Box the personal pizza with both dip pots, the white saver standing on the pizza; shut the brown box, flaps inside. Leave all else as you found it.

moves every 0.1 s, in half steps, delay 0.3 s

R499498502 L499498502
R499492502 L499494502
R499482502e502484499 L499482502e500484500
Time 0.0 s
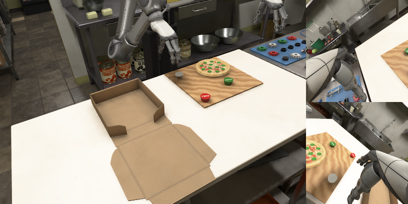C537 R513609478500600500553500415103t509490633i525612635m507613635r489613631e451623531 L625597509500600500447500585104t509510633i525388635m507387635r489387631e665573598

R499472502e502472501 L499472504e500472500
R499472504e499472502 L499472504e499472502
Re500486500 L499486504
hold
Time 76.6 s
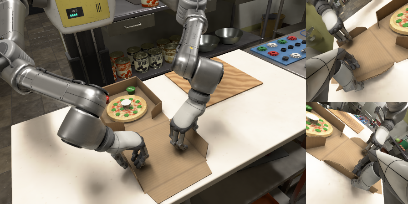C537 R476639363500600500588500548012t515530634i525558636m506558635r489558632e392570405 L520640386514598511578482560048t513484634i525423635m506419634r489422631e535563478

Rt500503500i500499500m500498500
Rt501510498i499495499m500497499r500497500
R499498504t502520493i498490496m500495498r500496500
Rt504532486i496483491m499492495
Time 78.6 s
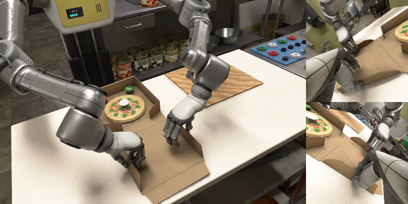C537 R475639362499600500588501548000t516537633i523551634m507551634r489552631e392570405 L512635382485598488577519560044t513483634i524426634m506421634r489422631e539572486

Rt502531487 L491516504488498516500i500492501
Rt502531487 Lt501495500
Rt502531487
Rt502531487 L491514502
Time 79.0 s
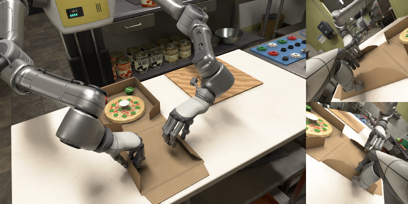C537 R475639362499600500588501548000t516537633i523551634m507551634r489552632e392570405 L511636381470592475572539557049t513483634i525418635m506418635r489417631e538579490

Rt502531487 Lt501496501
Rt502531487
Rt502531487
Rt502531487
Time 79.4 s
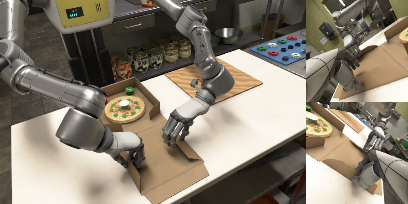C537 R475639362499600500588501548000t516537633i523551634m507551634r489552632e392570405 L511637381469592475572539557048t513482634i524418635m506418635r489417631e537580490

Rt502531486
Rt502531486
Rt502531486
Rt502531486 L491510502t501496499
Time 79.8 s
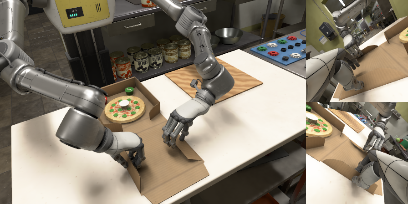C537 R475639362499600500588501548000t516537633i523551634m507551634r489552632e392570405 L511637381469592475572539557048t513481635i524418635m506418635r489417631e537580490

Rt502531487 L489512502
Rt502531486 L488514499
Rt502531486 L488514499
Rt501531486
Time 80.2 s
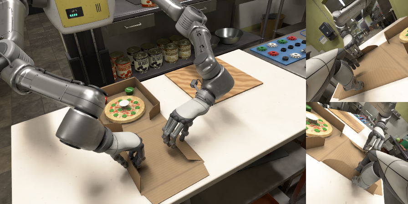C537 R475639362499600500588501548000t516537633i523551634m507551634r489552632e392570405 L510637381469592475572539557048t513482634i524418635m506418635r489417631e537580490

Rt501530487
Rt501530487
Rt501531487i497485492
Rt500521492i498490495m499496497r500497498 Lt501496501
R505496507500502498500t500505499i499498499m500499500r500499500
R506494508498502500500t500499500i499500500m500501500r500501500
R505492507498502500500i501501500
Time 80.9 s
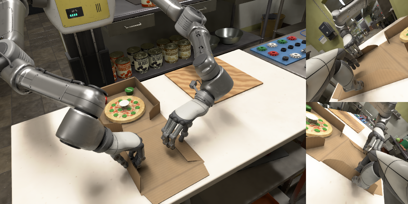C537 R475639362499600500588501548000t516537633i524551634m507551634r489552632e392570405 L510638381469592476572539557047t513481634i524418635m506418635r489417631e536580489

R503492507500502502500t500501499m500501500r500502500
R501492504500504502500i500502500m500502500 Lt500497500
R501490504t500500499i500505500m500504500r500504500 Lt500498500
R501490504500504500500t500498499i501512501m500511501r500508500
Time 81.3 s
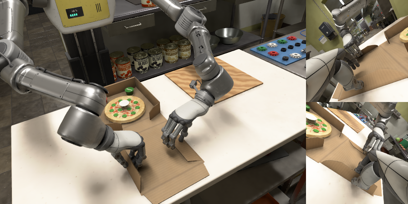C537 R476639363498600499589502546003t515532634i523551634m507552634r489553632e391570404 L510638381469592475572539557046t514480634i524418635m506418635r489417631e536580489

R503492505500506500500t499494500i501517502m500514501r500518501
R511490507501510496500t499491499i501518501m500517501r500513500
R516488510505512489500t498489500i501515501m500516501r500513499 Lt500499500
R522490511509512477500t498490499i501510500m500512501r500510499
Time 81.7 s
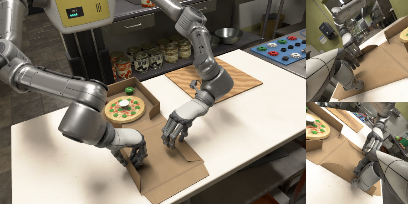C537 R477637364498600499590502544015t515528634i523559634m507559634r489559632e390569404 L510638381469592475572539557046t514480634i524418635m506418635r489417631e536580489

R524494513513510468500i501506500r500509500e486526507
R518506512514508464500e489534512 Lt500499500e488502489
R512516509512504466500t501505500 Lt500499500
R505522505510502475500t501507500m499500500 Lt500499500
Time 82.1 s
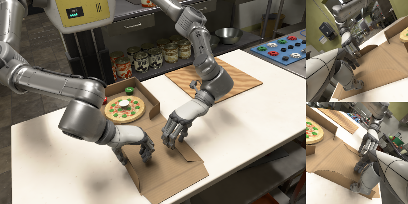C537 R481635366509600503593491537050t512511633i525577636m507578635r489576631e386573405 L510638381469592475572539557046t514480634i524418635m506418635r489417631e536580489

R501522504505500485500t501508501 Lt500499500
R501518504t501509501
R501514504t501509501 L491510502499500504500t500500501
Rt502510500
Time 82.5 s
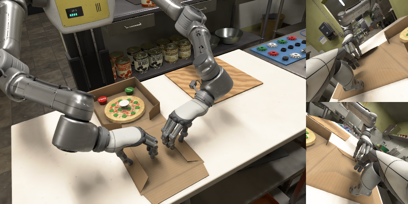C537 R484637367528595510590470532051t512511633i525578635m507579635r489579632e384579407 L510638381469592475572539557047t513481634i524418635m506418635r489417631e536579489

Rt502510500
Rt502511500 L493512503t500499500
hold
R503508505t501506500i500498500m500497500r500497500
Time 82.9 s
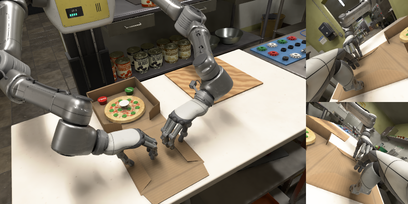C537 R484638367529595510589469532048t513514634i525578635m506579635r489579632e384579407 L510637381469592475573539557048t513481634i524418635m506418635r489417631e536579488

R501500506500502500500t501506500i500495500m500495500r500495500 L493512503
R497492505499502506500t501506500m500495500r500495500
R491482504497502512500t501506500i500495500m500495500r500494500
R486478499494498517500t501506500i500495500m500495500r500494500
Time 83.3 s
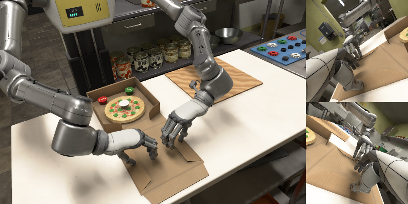C537 R484638367529595510590469532040t513520634i525577635m506576635r489577632e384579407 L510637381469592476572539557047t513481634i524418635m506418635r489417631e536579488

R479492493490490524500t501506500i500495500m500495500r500494500
R470506487488484528500t501506500i500495500m500495500r500494500 Lt500501500
R466516486488482526500t500499500i500495500m500495500r500494500
R467518484491482523500i500495500m500495500r500494500
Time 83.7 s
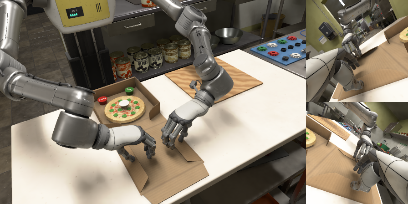C537 R481635366517598506592482535028t515526634i525570635m506570636r489569632e383574405 L510638381469592476572539557046t514480634i524418635m506418635r489417631e536579489

R474516488495488515500i500495500m500495500r500494500
R481510492i500495500m500495500r500494500 Lt500501501
Ri500495500m500495500r500494500
Ri500494500m500494500r500495500
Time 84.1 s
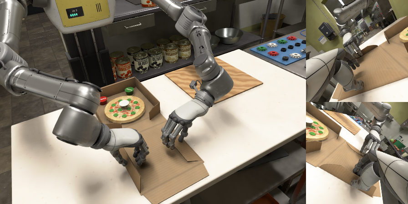C537 R474639363501600500589499546022t514526634i525564636m506564636r489562632e389570404 L510638381469592476572539557047t513481634i524418635m506418635r489417631e536579489

R498498502i500494500m500494500
Rt501505499i500498499m500499499 Lt500501501
Rt502516497i498494497m500497498
Rt501505500i500498500m500499500
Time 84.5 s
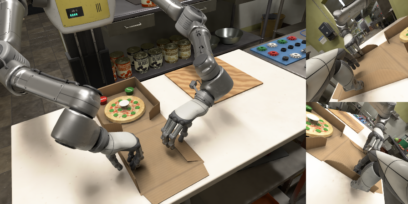C537 R473639362500600500589500546016t514525634i525558636m506557636r489556632e388570404 L510637381469592476572539557047t513481634i524418635m506418635r489417631e536579489

Rt501504501 Lt500502500
Rt500503500i500501500m500501500r500498500
Rt502520494i498491495m500494497r500500499
Rt504532487i496484492m500490495
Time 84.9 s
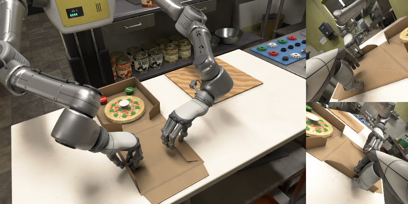C537 R473639362500600500589500546005t516534633i524554635m506555635r489555632e388570404 L510637381469592476572539557047t513481634i524418635m506418635r489417631e536579489

Rt504533486i496484493m500489496r500497500
Rt503530486i496484492
Rt503531486i494483492
Rt503531486m497491495r500494497
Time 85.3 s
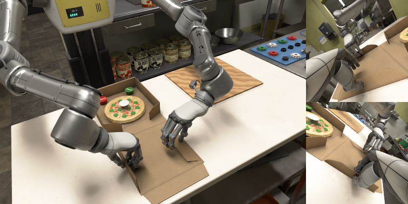C537 R473639362500600500589500546000t517539633i525552634m507553634r489555631e388570404 L510637381469592476572539557047t513481634i524418635m506418635r489417631e536579489

Rt503531486
Rt504531486r500494497 L493510503
Rt504532485r500496498 L491504502500500502500
Rt504532485 L491494504500500500500t500502501
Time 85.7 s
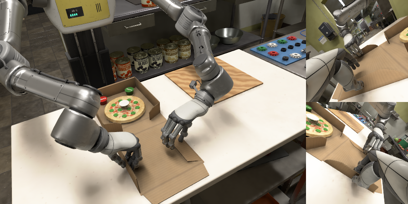C537 R473639362500600500589500546000t517538633i525551634m506552635r489553632e388570404 L510638381469592476572539557047t513481634i524418635m506418635r489417631e536579489

Rt504532485 L491476504503500497500
Rt503532485i495483491 L491460504508500492500
Rt503532486 L491446504514502485500t500499500
Rt503532486i495483491 L490444508517502477500
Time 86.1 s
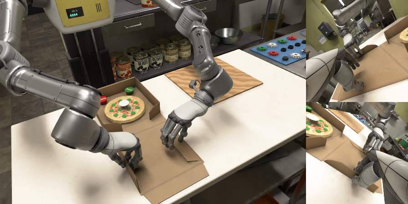C537 R473639362500600500589500547000t517538633i525551634m504552634r488552631e388570404 L509637381470593476573538557049t513482634i524418635m506418635r489417631e538578489

Rt503531486 L480450516516500473500t500497500
Rt503531486 L467464529512500472500t500498500e523448499
Rt503531486 L449482544501500476500e528464514
Rt503531486m501491495 L435498553492502480500t500500499
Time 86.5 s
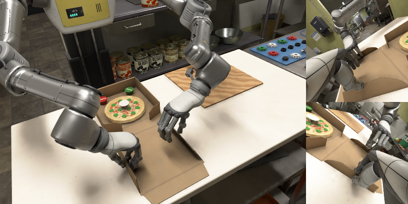C537 R473639362500600500588500547000t517538633i524551634m504552635r488552631e388570404 L508627382483598487577522559049t513483635i524418635m506418635r489417631e543567488

Rt503531486 L426510557486504480500
Rt503531486 L421516558484506482500
Rt502531486 L422518556484506482500
Rt502531486m502490494 L431514550485504484500
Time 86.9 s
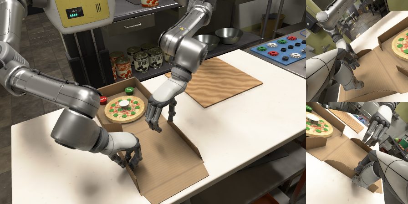C537 R473639362500600500588500547000t517538633i524551634m504552634r488552631e388570404 L498624391500599486580508559047t513481634i524418635m506418635r489417631e549562493

Rt502531486 L449510538488502489500
Rt502531486i496482491 L466506525492502492500
Rt502531486
Rt502531486 L495500505
